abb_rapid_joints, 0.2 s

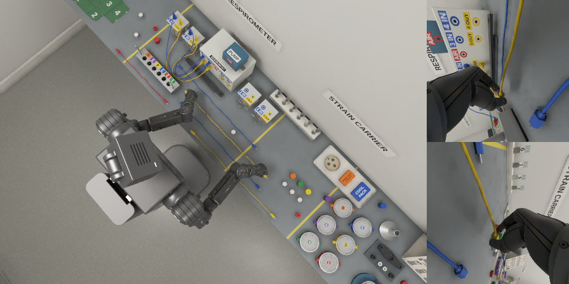R joints -11 15 -4 101 -38 -57 9, 429 -376 55, 1 -72 -69, 100 -1 2, 3, tips 13 28 104, 14 51 106, 5 37 54, -8 34 48, -18 34 44. L joints -6 12 -24 96 -48 -68 18, 436 261 40, 4 74 -67, -100 6 1, 4, tips 13 -27 105, 13 -50 106, 6 -38 53, -8 -35 48, -18 -34 44. Torso joints 859. Base. Camera 219 -192 1428, 9 10 -99, 73 -68 0
T_ROB_R: MoveAbsJ [-11.3,14.5,-4.5,101.1,-38.0,-56.9,9.2], vmax, fine, tool0;
T_ROB_R: g_MoveTo 3.0;
T_ROB_R: Set_thumb [12.7,28.4,104.2];
T_ROB_R: Set_index [13.6,51.1,105.6];
T_ROB_R: Set_middle [5.3,36.9,54.0];
T_ROB_R: Set_ring [-8.1,34.0,48.3];
T_ROB_R: Set_little [-18.0,33.8,43.9];
T_ROB_L: MoveAbsJ [-5.5,11.8,-23.8,96.5,-47.6,-68.0,17.9], vmax, fine, tool0;
T_ROB_L: g_MoveTo 3.5;
T_ROB_L: Set_thumb [12.8,-27.5,104.7];
T_ROB_L: Set_index [13.0,-49.6,106.2];
T_ROB_L: Set_middle [5.6,-37.7,53.4];
T_ROB_L: Set_ring [-8.1,-34.8,47.9];
T_ROB_L: Set_little [-18.0,-33.7,43.9];
Set_torso [858.8];
Set_base [0.0,0.0,0.0];

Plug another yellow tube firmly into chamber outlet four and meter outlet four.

T_ROB_R: MoveAbsJ [-12.1,16.2,-1.3,114.7,-27.5,-62.4,3.8], vmax, fine, tool0;
T_ROB_R: g_MoveTo 0.0;
T_ROB_R: Set_thumb [12.9,34.7,102.4];
T_ROB_R: Set_index [14.1,44.6,103.6];
T_ROB_R: Set_middle [5.3,37.8,54.0];
T_ROB_R: Set_ring [-8.2,35.1,48.3];
T_ROB_R: Set_little [-17.9,34.3,43.7];
T_ROB_L: MoveAbsJ [-7.6,14.6,-23.4,107.2,-41.8,-69.5,7.3], vmax, fine, tool0;
T_ROB_L: g_MoveTo 0.0;
T_ROB_L: Set_thumb [12.4,-35.6,102.2];
T_ROB_L: Set_index [14.0,-42.0,104.0];
T_ROB_L: Set_middle [5.6,-37.2,53.8];
T_ROB_L: Set_ring [-8.1,-35.7,48.1];
T_ROB_L: Set_little [-17.7,-33.8,43.9];
Set_base [0.1,0.0,0.0];
